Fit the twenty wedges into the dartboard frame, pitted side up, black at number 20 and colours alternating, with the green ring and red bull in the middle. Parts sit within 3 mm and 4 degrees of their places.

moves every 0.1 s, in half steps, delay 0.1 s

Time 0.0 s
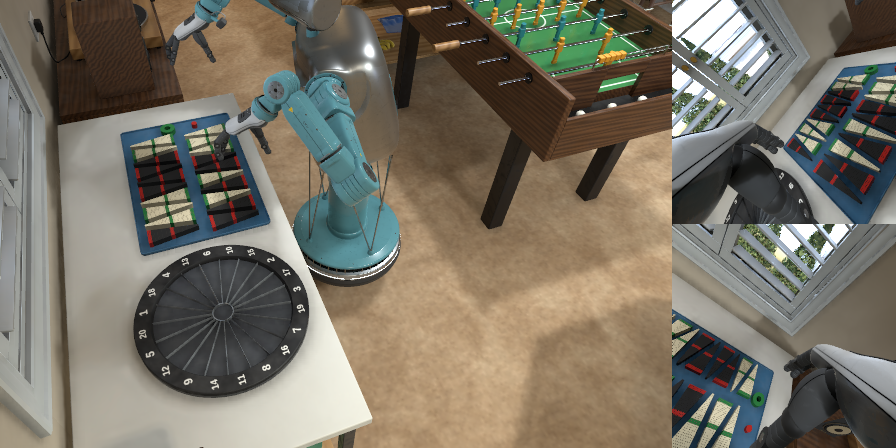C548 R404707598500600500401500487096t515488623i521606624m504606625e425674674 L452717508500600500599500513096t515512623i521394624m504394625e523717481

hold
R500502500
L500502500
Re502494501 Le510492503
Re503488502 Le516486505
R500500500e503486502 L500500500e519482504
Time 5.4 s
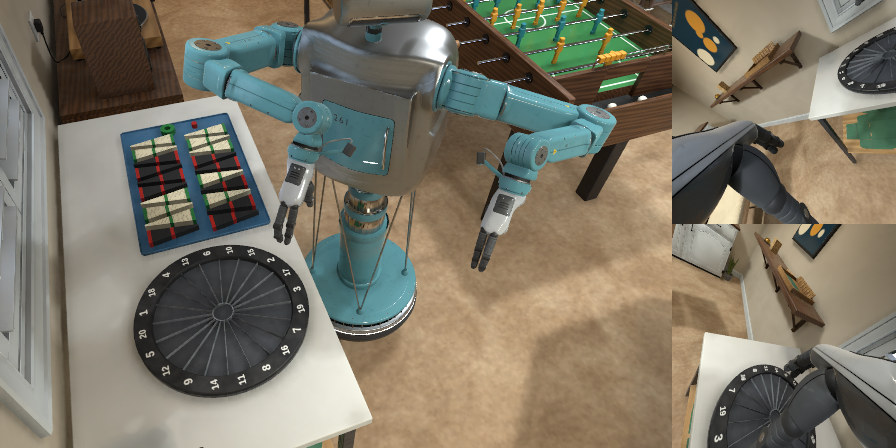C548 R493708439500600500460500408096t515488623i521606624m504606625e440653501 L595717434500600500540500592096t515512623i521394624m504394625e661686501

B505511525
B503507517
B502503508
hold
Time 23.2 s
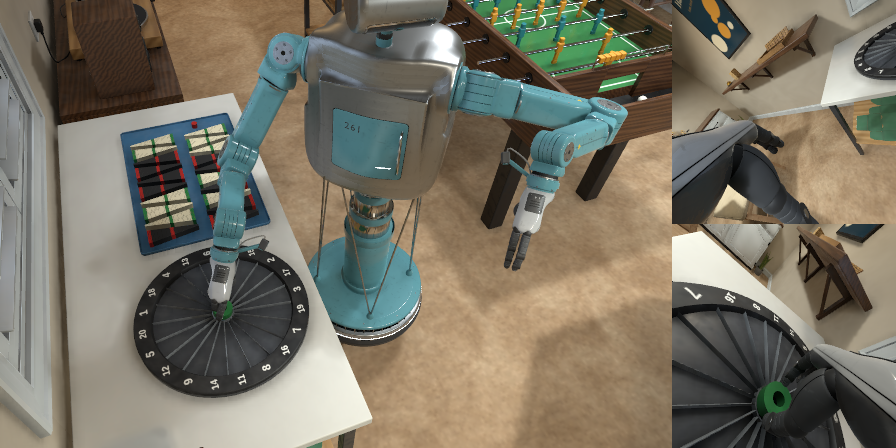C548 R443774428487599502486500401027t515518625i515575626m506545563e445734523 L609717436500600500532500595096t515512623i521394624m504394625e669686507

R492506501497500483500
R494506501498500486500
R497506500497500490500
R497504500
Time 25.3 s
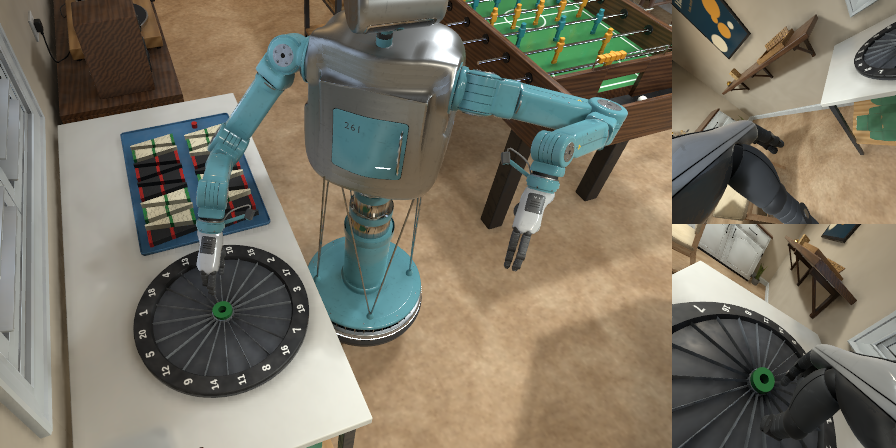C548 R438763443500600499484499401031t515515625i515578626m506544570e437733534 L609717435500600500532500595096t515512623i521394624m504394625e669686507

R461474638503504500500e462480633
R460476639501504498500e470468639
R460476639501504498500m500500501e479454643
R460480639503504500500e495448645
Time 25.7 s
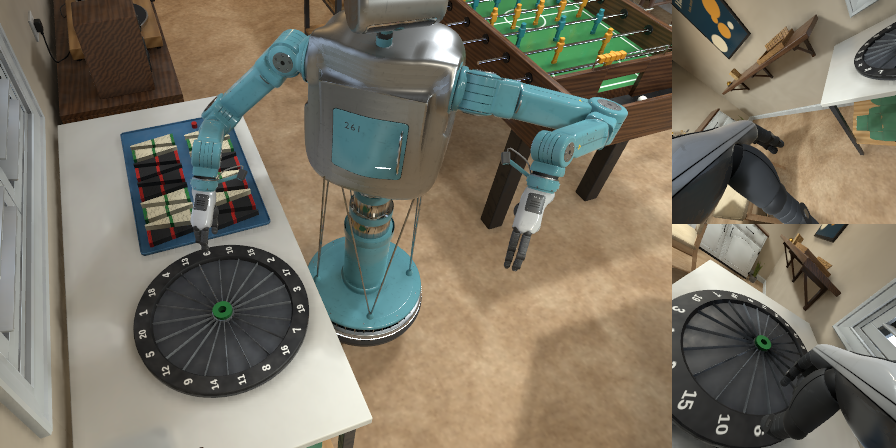C548 R430757472500600499482499402030t515515625i515578626m506543573e429730562 L609717436500600500532500595096t515512623i521394624m504394625e669686507

R461482638503504500500e520452641
R461486638e548462634
R461490638502504501500
R460494639502506501500
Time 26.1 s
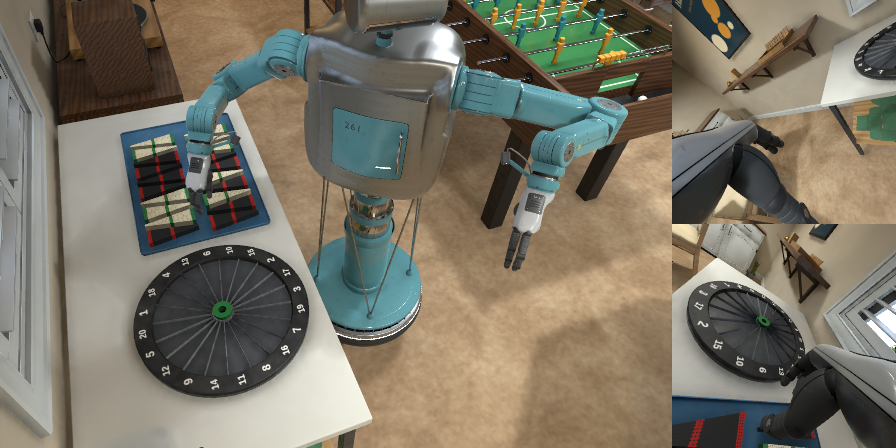C548 R422754501500600499480499402030t515515625i515578626m506543574e433720592 L609717436500600500532500595096t515512623i521394624m504394625e669686507

R457496640
R457500640503504500500
R457504640502504501500e600488556
R457508640502506501500e599512531
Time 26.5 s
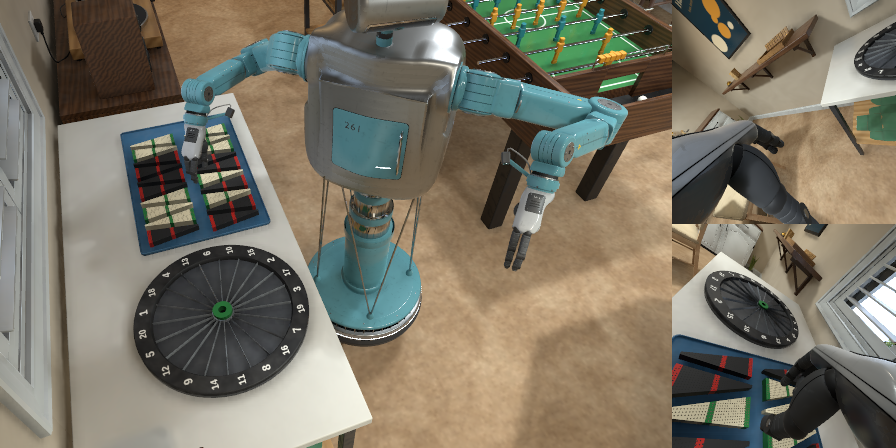C548 R414753530500600500477500403030t515515625i515578626m506543574e452713613 L609717436500600500532500595096t515512623i521394624m504394625e669686507

R460510639e583514516
R460514639501504498500e561504512
R458518641501504498500e543510502
R458522641502506501500e527506500
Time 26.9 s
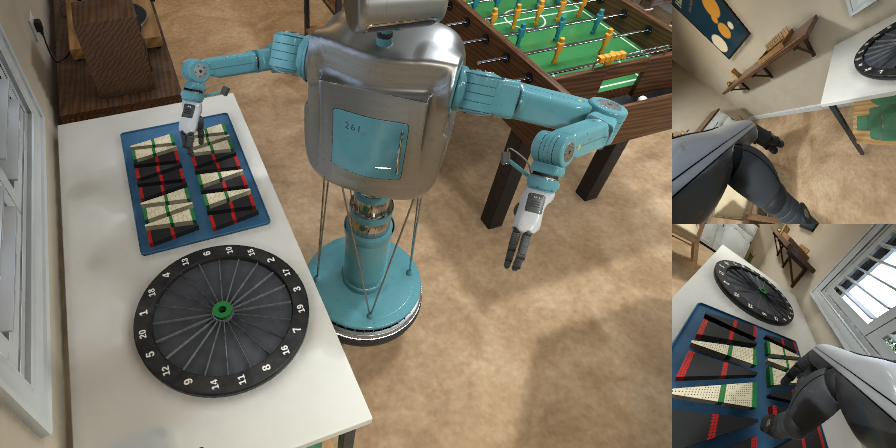C548 R406755559500600499474499404030t515515625i515578626m506543574e469715618 L609717436500600500532500595096t515512623i521394624m504394625e669686507

R460524639e511494506
R460526639503504500500
R460528639501504498500
R459530636503506500500
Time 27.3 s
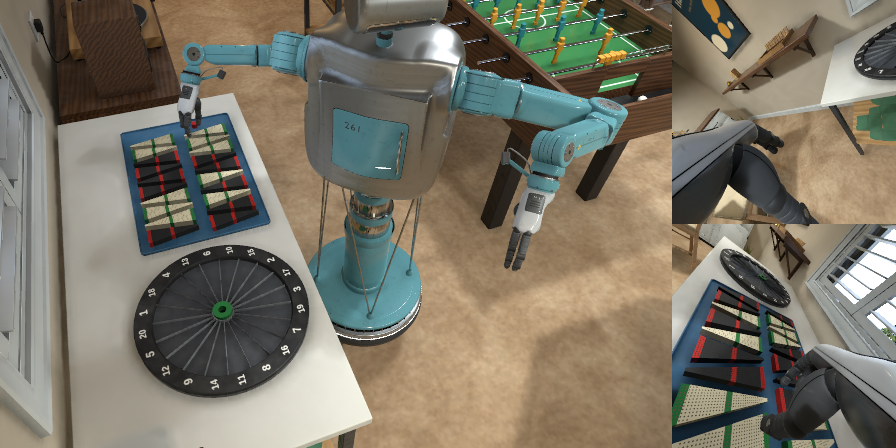C548 R398760588500600499471499404030t515515625i515578626m506543574e472714618 L609717436500600500532500595096t515512623i521394624m504394625e669686507

R462532629
R469538606502504501500
R478544581
R487544545503502500500
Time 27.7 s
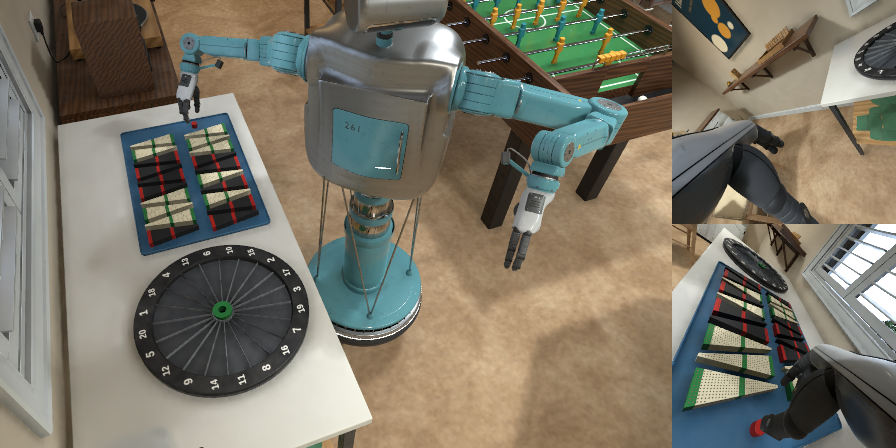C548 R391767613500600499468499405030t515515625i515578626m506543574e463711619 L609717436500600500532500595096t515512623i521394624m504394625e669686507

R495538516
R499522502
R500508500
hold
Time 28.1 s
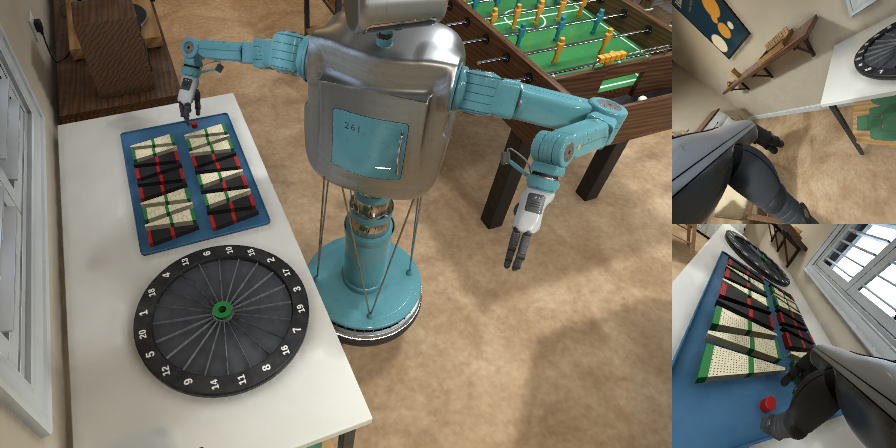C548 R390773617500600500468500405030t515515625i515578626m506543574e458712616 L609717436500600500532500595096t515512623i521394624m504394625e669686507

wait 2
R499504502t500506500i500494500
R499506502t500511500
R499510502t500505500i500494500
R500512500t500505500i500494500
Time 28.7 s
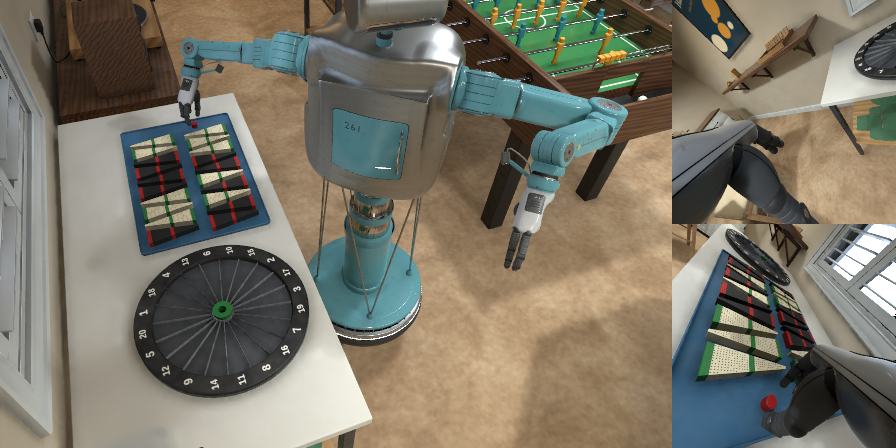C548 R390774617500600500468500405023t515520625i515574626m506543574e458712616 L609717436500600500532500595096t515512623i521394624m504394625e669686507

R500512500t500502499i500496499
R500512500t500507498i500493498m500500498
R500512500t500501500i500498500m500501500
R500512500t500503500i500496500m500500499
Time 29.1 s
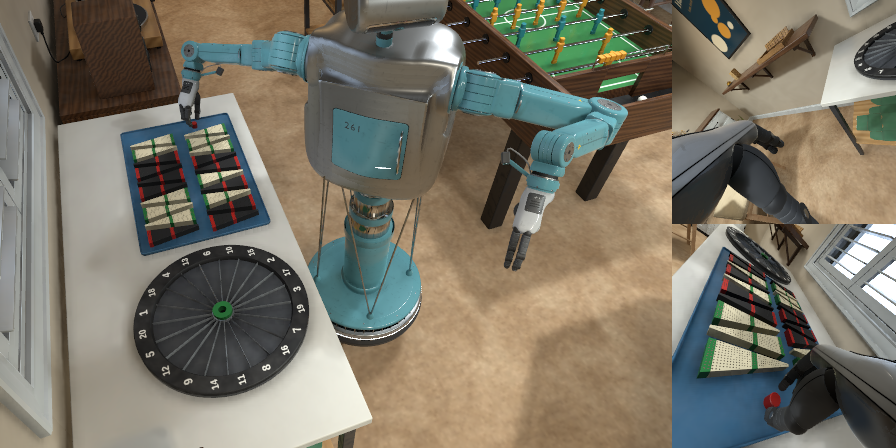C548 R390777617500600500468500405014t515526624i515567625m506543574e457713615 L609717436500600500532500595096t515512623i521394624m504394625e669686507

Rt500506499i501493499m500500497
Rt500499500i500501500m500500501
hold
Ri499505501
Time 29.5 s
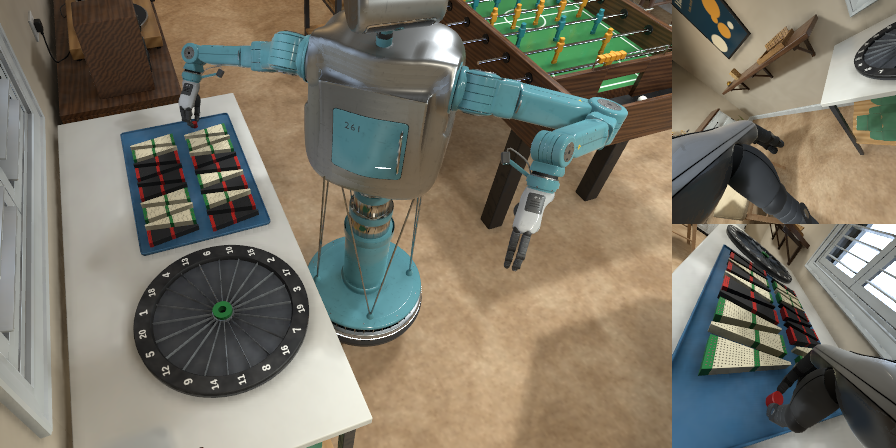C548 R390778617500600500468500405008t515530624i516563625m506543572e456714615 L609717436500600500532500595096t515512623i521394624m504394625e669686507

Rt500501501i500499501
R500502500t500504500i500496500
Rt500505500i500494500
R498502499t500505500i500494500
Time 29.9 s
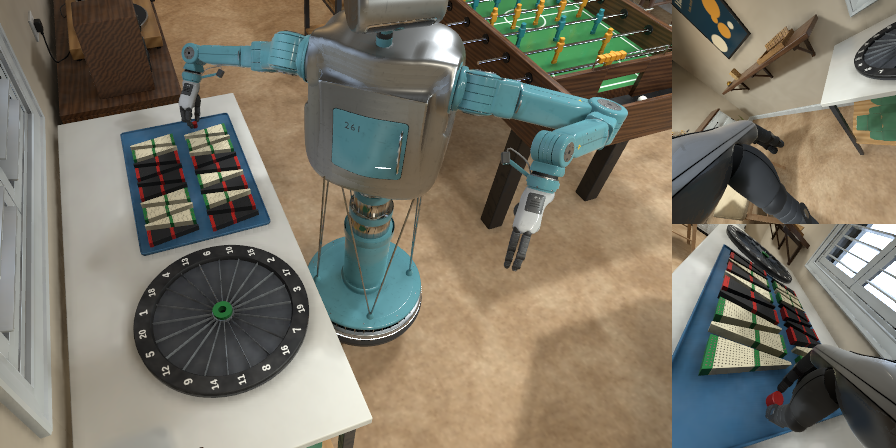C548 R390778617500600500468500405010t515529624i515564626m506544574e456714615 L609717436500600500532500595096t515512623i521394624m504394625e669686507

Rt500504500i500494500
Rt500502499i500497499
Rt500506498i501494498m500500498
Rt501509497i502491497m500500497
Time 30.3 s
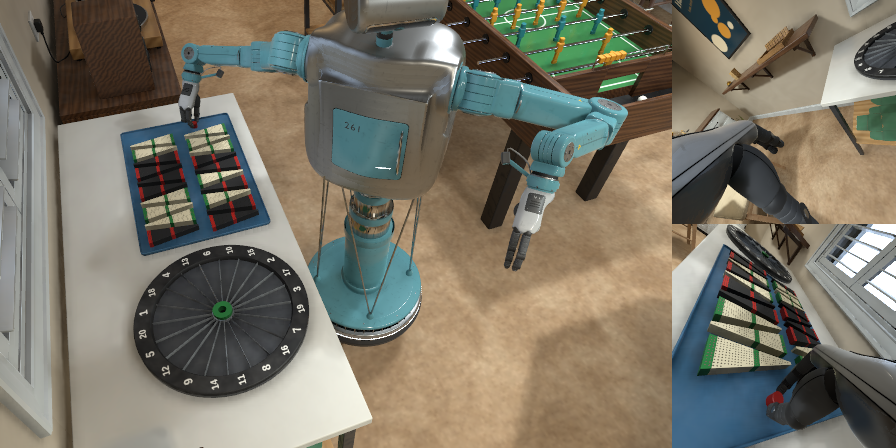C548 R389779617500600500468500405007t515530625i515561626m506544574e456714615 L609717436500600500532500595096t515512623i521394624m504394625e669686507

Rm500500497
Rt501510498i501490497m500500497
R500498500m500500497
R500484500m500500497
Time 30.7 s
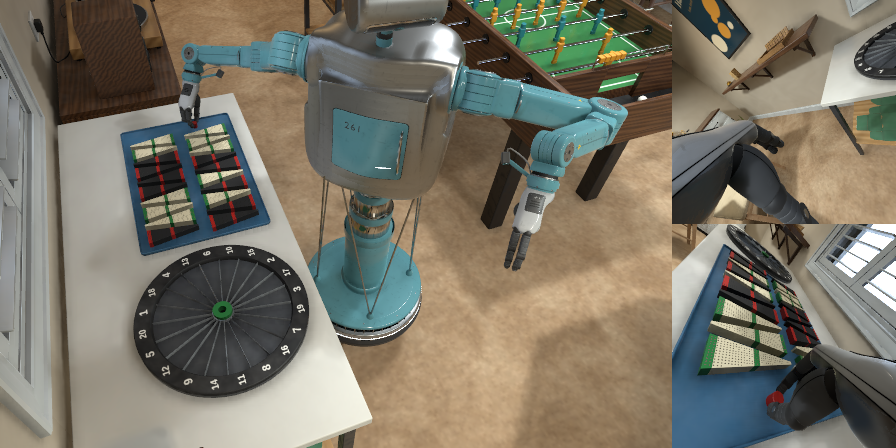C548 R389779617500600500468500405006t515531624i515561626m506544570e456714615 L609717436500600500532500595096t515512623i521394624m504394625e669686507

R501466498
R503442482m500500497
R507426460
R513444418
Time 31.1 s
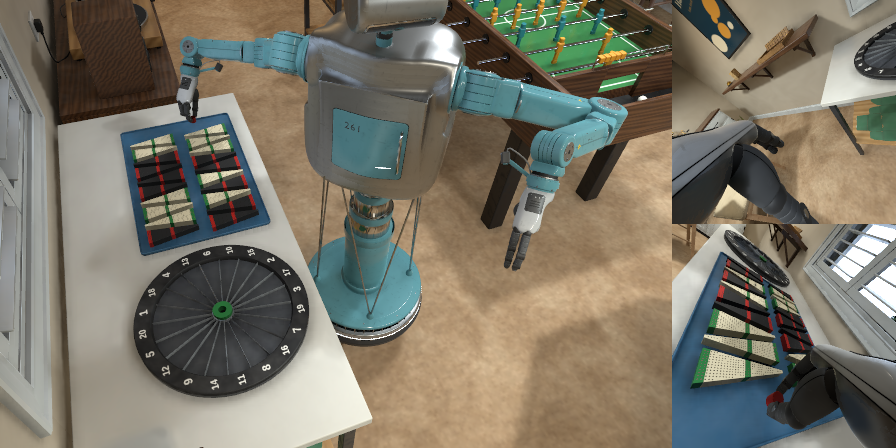C548 R390770614500600500468500405006t515531625i515561626m506544567e459712617 L609717436500600500532500595096t515512623i521394624m504394625e669686507

R519474383m500500497
R524492363
R526498357
R526500357m500501498
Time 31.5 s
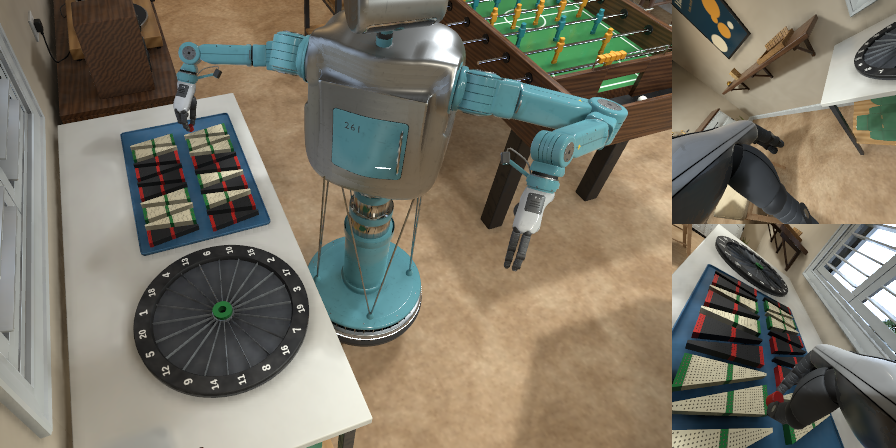C548 R394764590500600501468501405006t515531625i515561626m507544564e468714618 L609717436500600500532500595096t515512623i521394624m504394625e669686507

R527502359
R532502359
R532500359
R533498361
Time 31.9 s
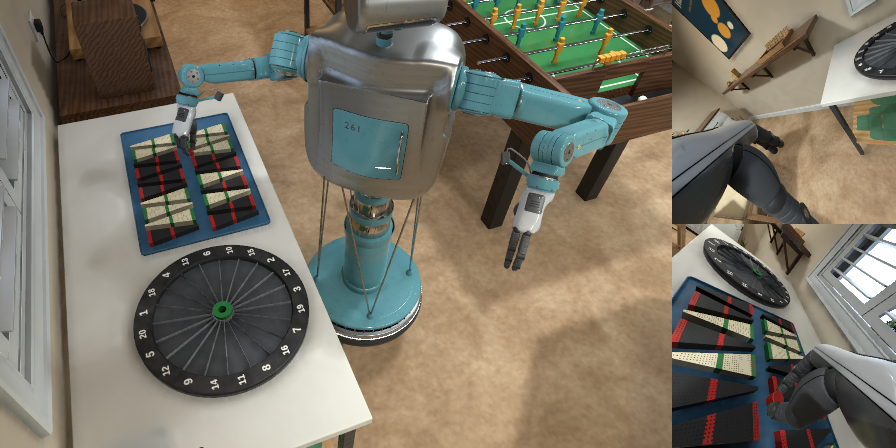C548 R400764560500600501468501405006t515531625i515561626m507545562e469720614 L609717436500600500532500595096t515512623i521394624m504394625e669686507

R533500361
R535500362
R536498363
R540498365e456544428
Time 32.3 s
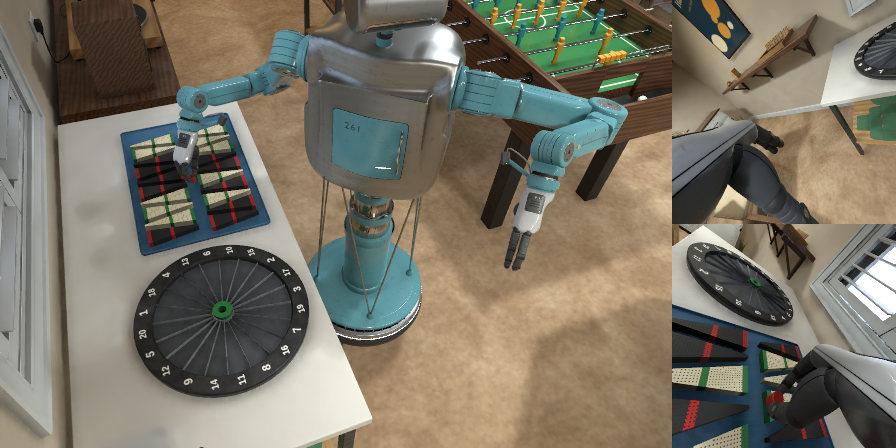C548 R406764531500600501468501405006t515531625i515561626m507545562e461727606 L609717436500600500532500595096t515512623i521394624m504394625e669686507

R541500364e457546416
R542500365e459542408
R542500365e463536398
R544500366e470534389
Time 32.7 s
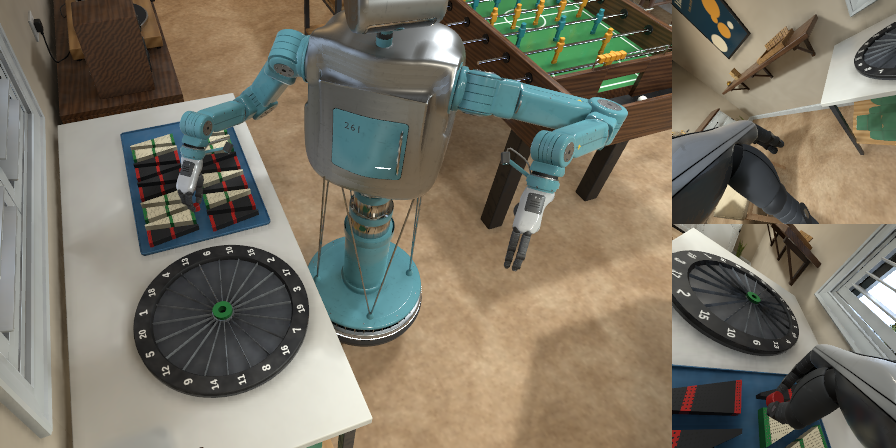C548 R415764502500600501468501405006t515531625i515561626m507545562e452736589 L609717436500600500532500595096t515512623i521394624m504394625e669686507

R547498366e479530383
R548498367e491524377
R550498365
R553500368
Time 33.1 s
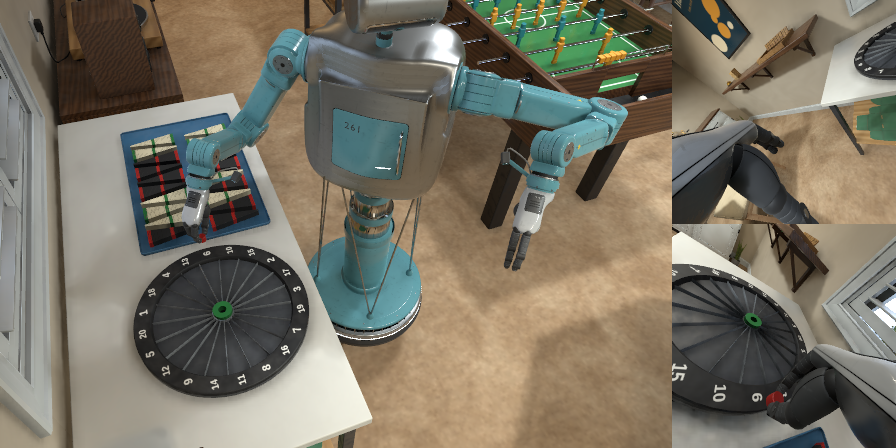C548 R424764473500600501467501405006t515531625i515561626m507545562e447742564 L609717435500600500532500595096t515512623i521394624m504394625e669686507

R553500368
R554500369
R555502372
R551508386
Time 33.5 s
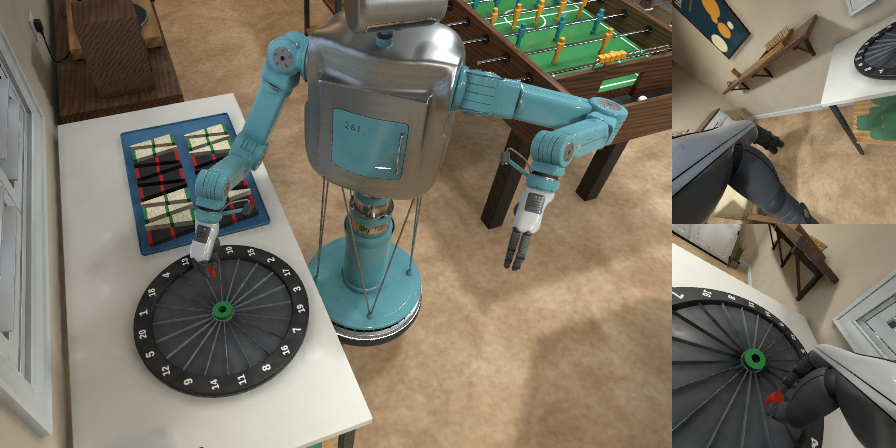C548 R435764445500600501468501405006t515531625i515561626m507545562e450742538 L609717436500600500532500595096t515512623i521394624m504394625e669686507

R543516405e525478426
R527528443e506484462
R511532478e498496493
R502524497e498502506
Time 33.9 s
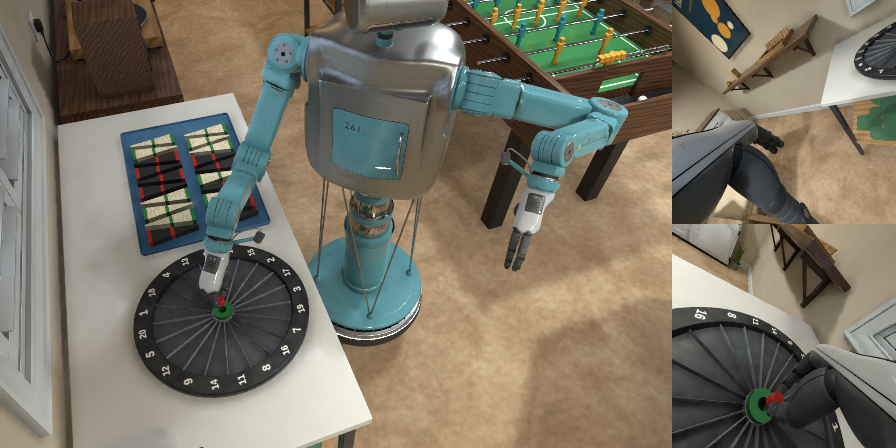C548 R442768428500600501468501405006t515531625i515561626m507545562e454737521 L609717435500600500532500595096t515512623i521394624m504394625e669686507

R502512501
hold
hold
hold
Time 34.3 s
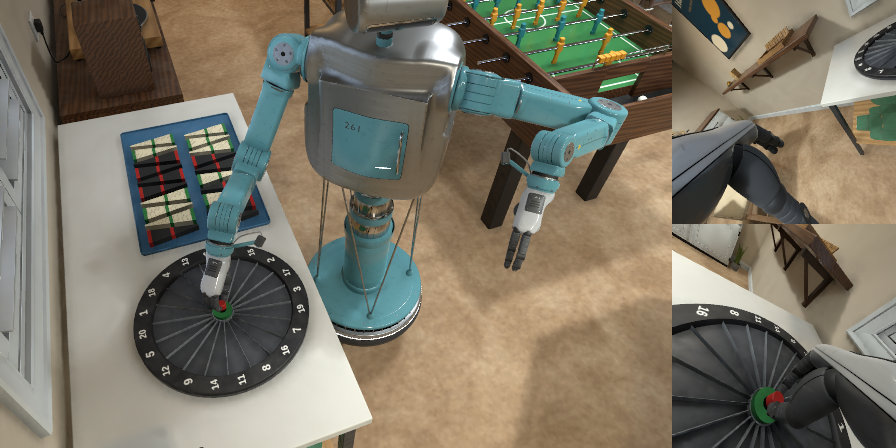C548 R442770428500600500468500405006t515531625i515561626m507545562e454738522 L609717436500600500532500595096t515512623i521394624m504394625e669686507

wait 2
R498504499
R497508498
R498508499
R500506500
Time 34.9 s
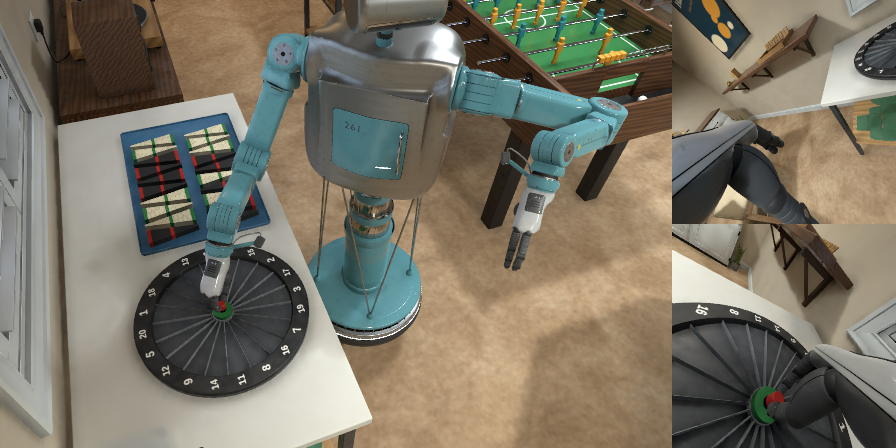C548 R442771428500600500468500405006t515531625i515561626m507545562e454738522 L609717436500600500532500595096t515512623i521394624m504394625e669686507

R500506500
R500506500
R500508500
R500508500
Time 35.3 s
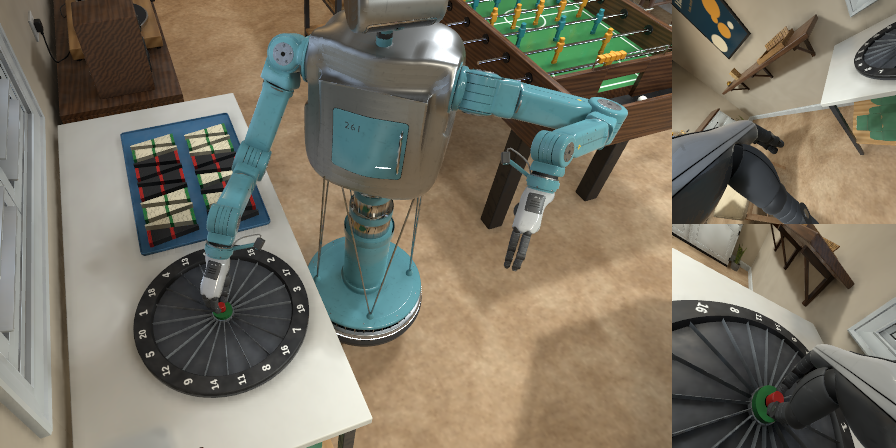C548 R442772428500600500468500405006t515531625i515561626m507545562e454738522 L609717436500600500532500595096t515512623i521394624m504394625e669686507

R500508500
R500506500
R500504500
hold
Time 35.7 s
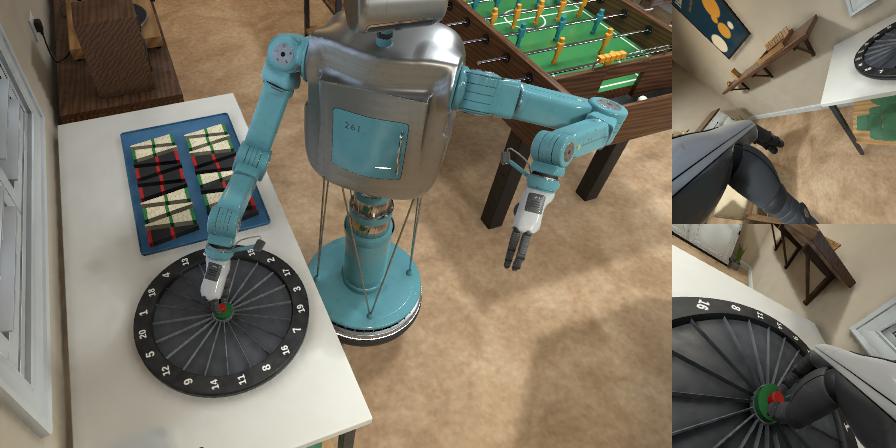C548 R442773428500600500468500405006t515531625i515561626m507545562e454738522 L609717436500600500532500595096t515512623i521394624m504394625e669686507

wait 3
R500502500t501505499i501496499
Rt500499500i500499500
Ri500501500
R500504500t500499500i500502500
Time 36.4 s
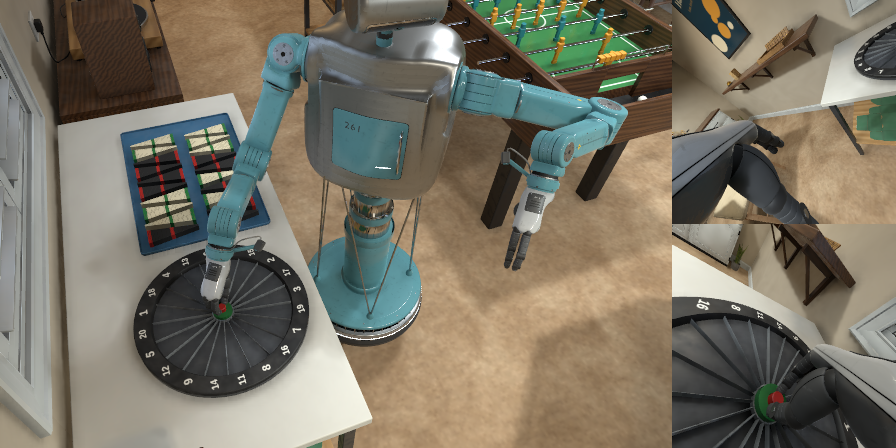C548 R442774428500600500468500405008t515530625i515561626m507545562e454738522 L609717436500600500532500595096t515512623i521394624m504394625e669686507

Rt500499500i500503500
R500500500t500498500i499504500
R500488500t500491500i499510500m500499504
R494470505t500488499i499513499
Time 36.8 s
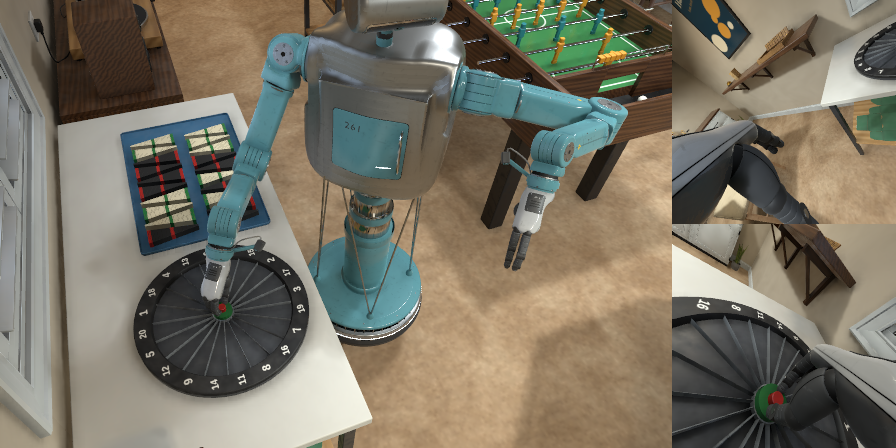C548 R442773428500600500468500405012t515528625i515565626m507545562e454738522 L609717436500600500532500595096t515512623i521394624m504394625e669686507

R470450530500494500500t500494500i500507500m500499508
R446440560500486500500t500499500i500502500m500499507
R420444585500480500500i500499500m500500506
R405454599500478500500m500500504
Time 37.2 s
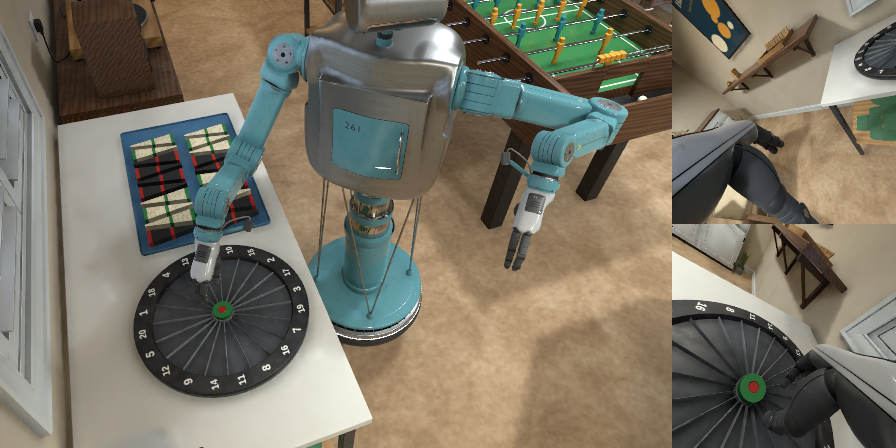C548 R434763436500600500474500403023t515520625i515574625m507543571e448737527 L609717436500600500532500595096t515512623i521394624m504394625e669686507

R401460608501476498500i500499500
R403466612503476500500
R405472612500476500500
R411480614500476500500e458470594
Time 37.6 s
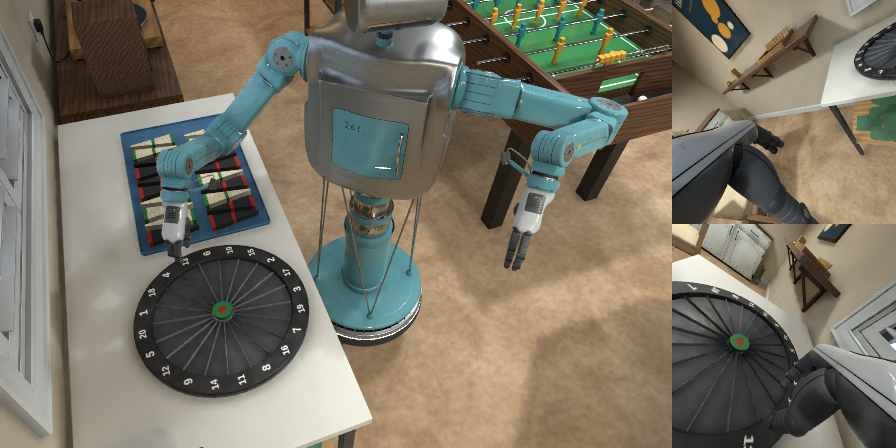C548 R414755459500600500490500400022t515521625i515573625m507543574e433733545 L609717436500600500532500595096t515512623i521394624m504394625e669686507

R415490619501476498500e472472589
R423500622503476500500e482474586
R427510625503478500500e492476581
R432518629501478498500e500480574
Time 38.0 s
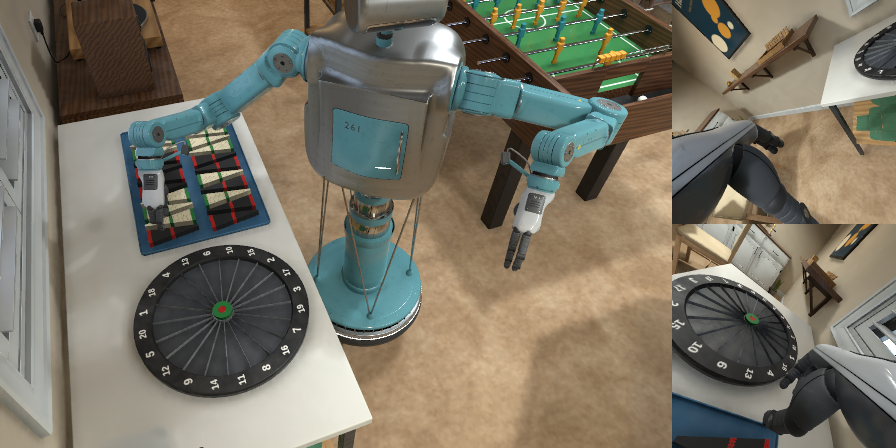C548 R398753484500600499508500400022t515521625i515573625m507543574e427727565 L609717436500600500532500595096t515512623i521394624m504394625e669686507

R437526633500476500500e506484566
R442534633502476501500e508484556
R446540634503476500500
R450546632503478500500
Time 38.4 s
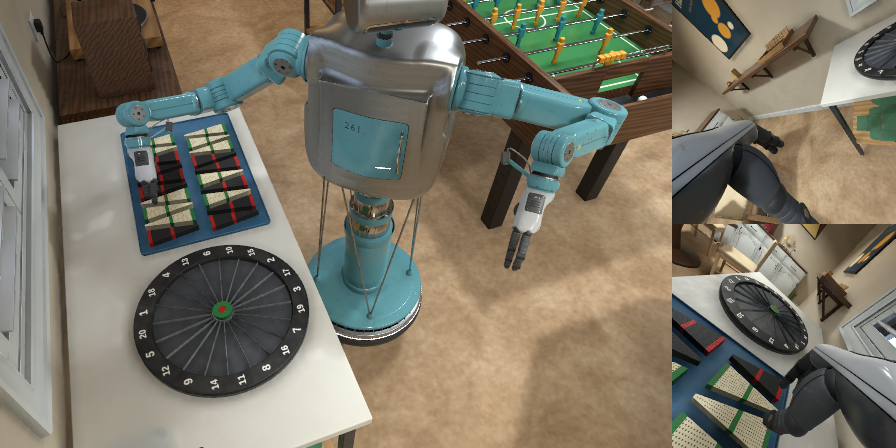C548 R385759512500600499525499403022t515521625i515573625m507543574e428724579 L609717436500600500532500595096t515512623i521394624m504394625e669686507

R458552611503482500500
R468556581502486501500
R482552544
R495540516
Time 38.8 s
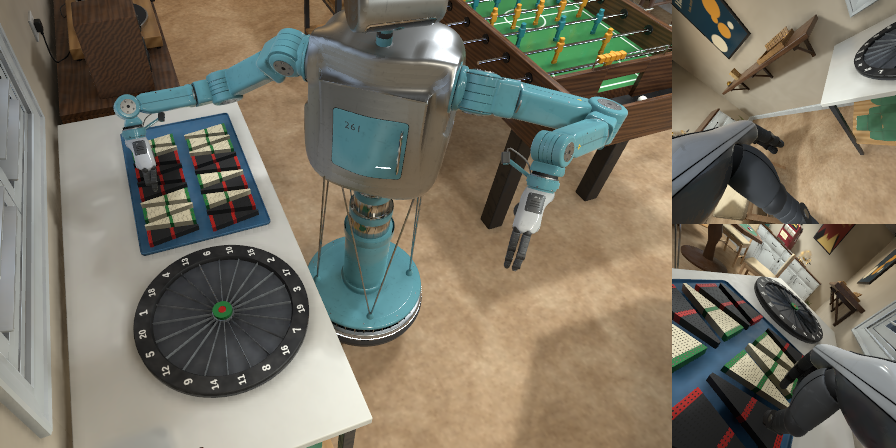C548 R377770532500600499536499407022t515521625i515573625m507543574e428721584 L609717436500600500532500595096t515512623i521394624m504394625e669686507

R500522503
R500508500
hold
hold
hold
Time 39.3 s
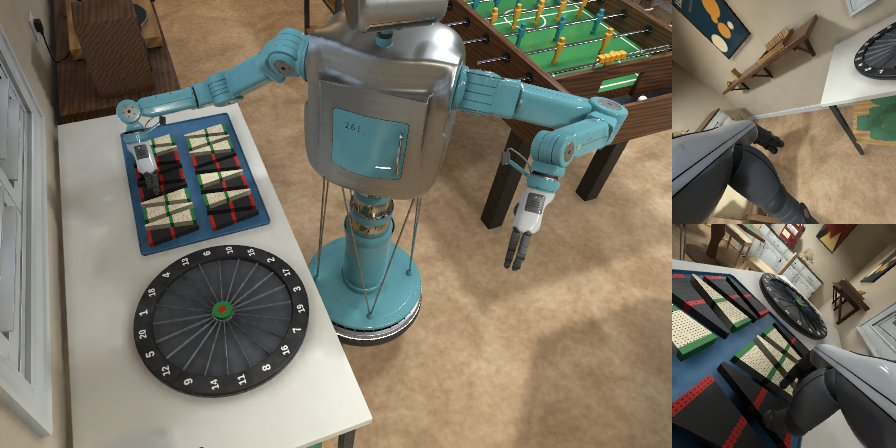C548 R377774533500600500536500407022t515521625i515573625m507543574e429722583 L609717436500600500532500595096t515512623i521394624m504394625e669686507

R500506507
R502512514
R502520511
R499524504
R499518502
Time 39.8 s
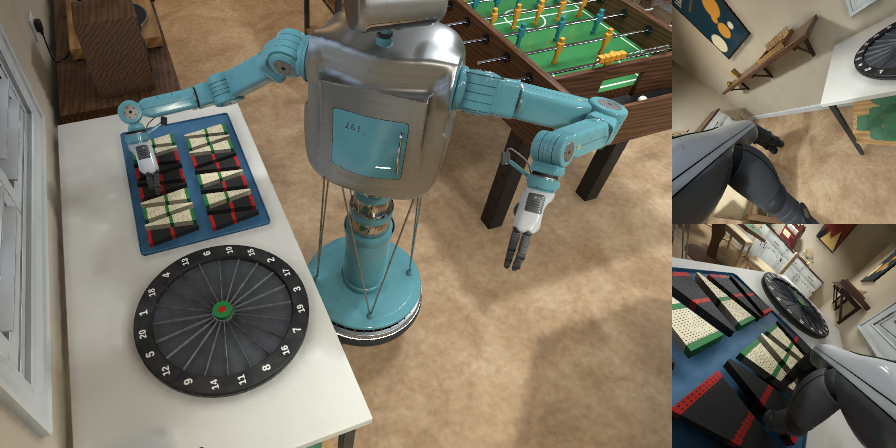C548 R377776535500600500536500407022t515521625i515573625m507543574e429722584 L609717436500600500532500595096t515512623i521394624m504394625e669686507

R500508500
hold
hold
Rt500503500i500497500
